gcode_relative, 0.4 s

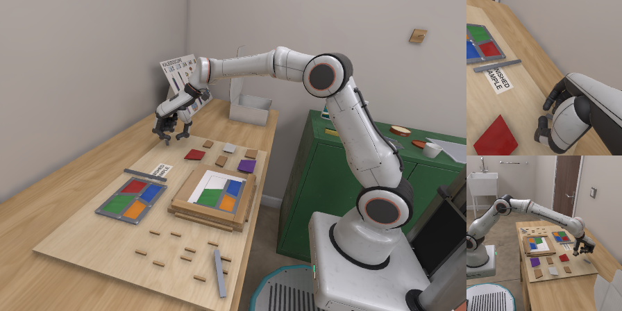R 749 -197 52, -5 -3 -100, 91 40 -6, 5, tips 25 47 155, 25 86 156, 9 62 105, -14 57 94, -30 56 85. Base. Camera 391 541 484, 13 -85 -51, -97 -22 12

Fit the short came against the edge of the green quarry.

G91 G1 X41.9 Y-45.5 Z-16.2 A1.2 B-2.2 C5.6 S5.0
